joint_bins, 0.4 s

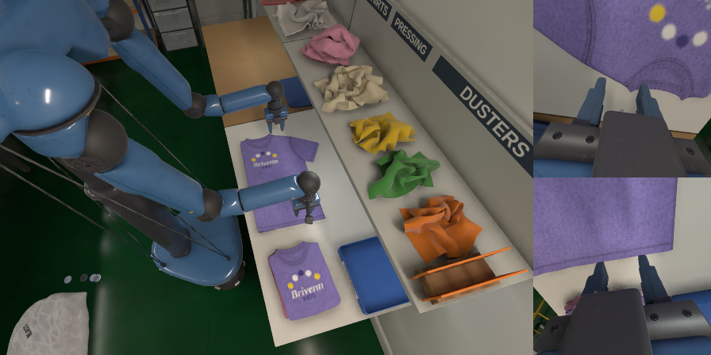R joints 0 14 82 0 -95 -90, 532 -216 83, 2 1 -100, 100 -1 2, 45. L joints 0 15 82 0 -95 -90, 535 214 83, 2 -1 -100, -100 1 -2, 45. Torso joints 785. Base. Camera 331 -576 1002, 9 50 -86, 97 -23 -3

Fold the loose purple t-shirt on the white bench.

128 140 108 128 131 128 122 128 140 108 128 131 128 122 128 128 128 128
